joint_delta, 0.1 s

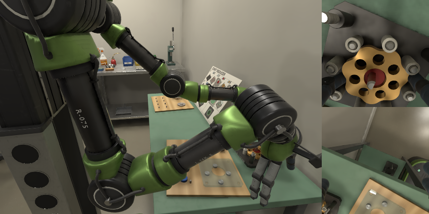R joints 13 1 128 23 -84 149, 513 -274 169, 17 -3 -99, -91 -39 -15, 126, tips 0 -72 146, 12 71 147, -12 71 147. L joints -16 40 47 36 -70 112, 687 -9 31, -1 2 -100, 24 -97 -2, 94, tips 0 51 145, 12 -77 146, -12 -44 147. Torso joints 691. Base. Camera 191 -540 515, 13 90 -41, 99 -16 -3

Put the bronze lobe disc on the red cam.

R418472512474508516480t500511499i500489499m500489499 L501499505500496502501t500501500i500501500m500498500 B500500500
